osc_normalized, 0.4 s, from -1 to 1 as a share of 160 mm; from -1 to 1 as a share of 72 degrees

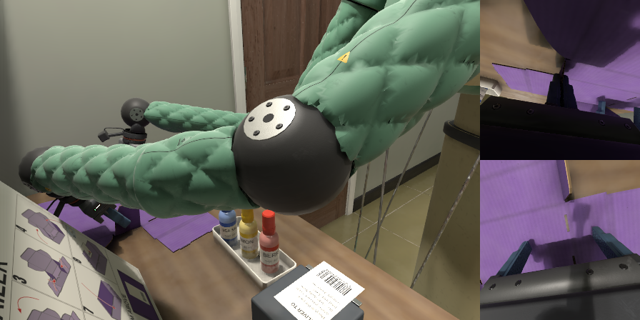R 851 -260 28, 27 18 -95, 54 -84 0, 110. L 827 -32 38, -44 -28 -85, 54 -84 0, 2. Base. Camera 626 598 451, -12 -90 -42, -98 16 -6

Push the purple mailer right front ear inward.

[-0.291, -0.292, 0.152, 0.118, -0.171, -0.006, -0.27, -0.105, -0.067, 0.088, 0.165, -0.262, -0.004, 1.00, 0.000, 0.000, 0.000]
